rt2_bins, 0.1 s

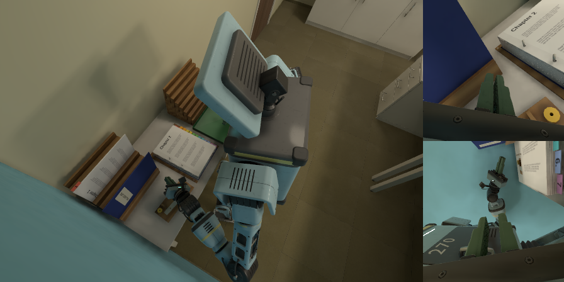R 177 -194 174, 23 97 2, 1 2 -100, 17. L 367 194 118, 74 -50 -44, -66 -49 -57, 4. Base. Camera 125 467 1126, 8 -48 -87, -96 -27 6

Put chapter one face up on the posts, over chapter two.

0 128 128 128 128 128 128 216 128 128 128 128 128 128 239 126 133 139
